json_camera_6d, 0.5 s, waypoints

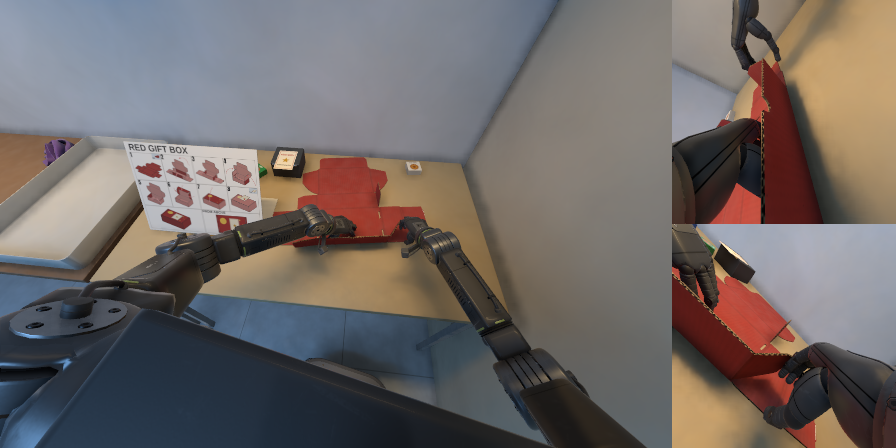R 228 34 771, -4 36 93, -13 -93 35, 39, tips 13 13 104, 17 65 105, 3 65 105, -10 65 102, -23 68 92. L 15 45 806, -8 40 91, -94 28 -21, 81, tips 13 10 103, 19 -89 104, 3 -89 106, -11 -90 102, -24 -88 86. Base. Head 16 54. Camera 1473, 0 -59 -81
{"right": {"position": [0.228, 0.034, 0.771], "rotation": [-0.990, 0.110, -0.086, -0.134, -0.927, 0.351], "gripper": 0.039, "thumb": [0.013, 0.013, 0.104], "index": [0.017, 0.065, 0.105], "middle": [0.003, 0.065, 0.105], "ring": [-0.010, 0.065, 0.102], "little": [-0.023, 0.068, 0.092]}, "left": {"position": [0.015, 0.045, 0.806], "rotation": [0.343, 0.871, -0.353, -0.936, 0.283, -0.212], "gripper": 0.081, "thumb": [0.013, 0.010, 0.103], "index": [0.019, -0.089, 0.104], "middle": [0.003, -0.089, 0.106], "ring": [-0.011, -0.090, 0.102], "little": [-0.024, -0.088, 0.086]}, "base": [0.000, 0.000, 0.000], "head": [0.283, 0.946]}

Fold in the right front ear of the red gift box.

{"right": {"position": [0.186, 0.026, 0.761], "rotation": [-0.990, 0.109, -0.086, -0.137, -0.855, 0.501], "gripper": 0.039, "thumb": [0.013, 0.014, 0.104], "index": [0.018, 0.065, 0.105], "middle": [0.003, 0.066, 0.105], "ring": [-0.010, 0.065, 0.102], "little": [-0.023, 0.067, 0.092]}, "left": {"position": [0.012, 0.059, 0.818], "rotation": [0.321, 0.869, -0.376, -0.936, 0.231, -0.265], "gripper": 0.072, "thumb": [0.013, 0.010, 0.103], "index": [0.018, -0.080, 0.106], "middle": [0.013, -0.086, 0.107], "ring": [-0.011, -0.090, 0.102], "little": [-0.024, -0.088, 0.086]}, "base": [0.000, 0.000, 0.001], "head": [0.282, 0.946]}
